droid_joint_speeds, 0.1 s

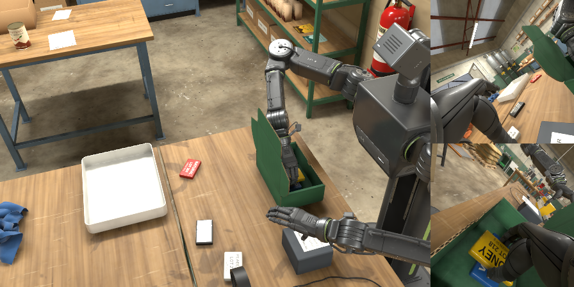R joints 106 55 -121 129 103 -36 -29, 364 -99 837, 0 0 -100, 0 100 0, 51, tips 13 8 105, 18 71 106, 3 71 105, -11 71 102, -23 67 92. L joints 93 79 -100 121 117 -13 -28, 500 188 954, 35 -47 -81, -57 58 -58, 81, tips 13 20 98, 17 -98 100, 3 -99 100, -11 -100 97, -23 -94 81. Torso joints 615. Base. Camera 842 893 1915, -17 -75 -64, -96 27 -6

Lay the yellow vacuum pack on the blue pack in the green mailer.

[0.00, 0.02, 0.02, -0.01, 0.04, -0.03, -0.04, 0.55, 0.009, -0.095, 0.009, 0.001, 0.038, 0.003, -0.001, 0.018, 0.011, 0.000, 0.000, 0.000, 0.000, 0.000, 0.000, 0.00, 0.00, 0.00, 0.00, 0.00, 0.00, 0.00, 0.00, 0.000, 0.000, 0.000, 0.000, 0.000, 0.000, 0.000, 0.000, 0.000, 0.000, 0.000, 0.000, 0.000, 0.000, 0.000, 0.000, 0.000, 0.000, 0.00]
